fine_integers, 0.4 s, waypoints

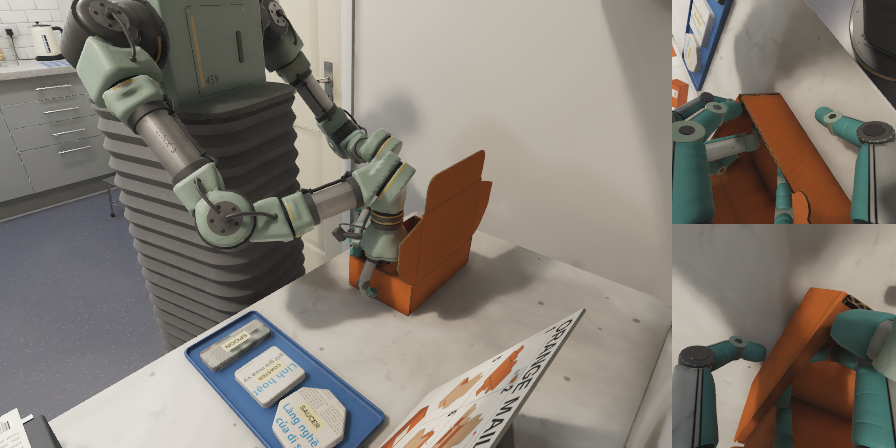R 496 -60 25, 0 0 -100, 26 97 0, 44, tips 0 -30 133, 26 15 132, -26 15 133. L 432 7 47, 14 -59 -79, -85 34 -41, 87, tips 0 48 146, 52 -30 146, -40 -23 147. Base. Camera 727 -672 538, -42 76 -49, 88 48 -1
49640,-6020,2473,4066,31135,-31,4351,0,-2980,13263,2569,1460,13230,-2617,1452,13282,43165,666,4733,14344,-24109,9132,8719,0,4769,14643,5247,-3000,14556,-4045,-2323,14651,0,0,0

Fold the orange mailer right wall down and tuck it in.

49880,-7910,7863,4062,31154,-30,4378,0,-2957,13303,2574,1474,13222,-2652,1489,13273,43447,1501,3000,14845,-24551,8251,7260,0,4776,14640,269,-1075,13355,-4075,-2348,14655,3,0,-3
